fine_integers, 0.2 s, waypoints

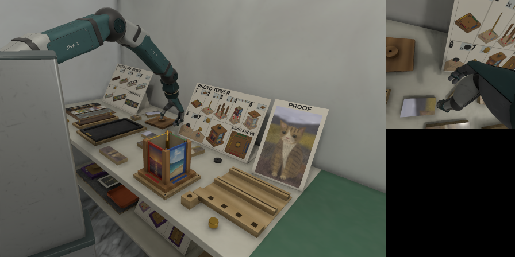R 389 -572 104, 28 39 -87, -20 -87 -45, 59, tips 15 10 124, 21 83 126, 4 83 125. Base. Camera -629 -107 535, 79 -47 -39, -50 -87 5
38864,-57242,10354,-26512,3662,-3256,5863,1534,969,12446,2096,8318,12552,402,8346,12500,0,0,0

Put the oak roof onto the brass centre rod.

42559,-58371,9190,-27948,-164,-2684,5888,1542,979,12448,2092,8301,12552,415,8498,12602,31,0,-2
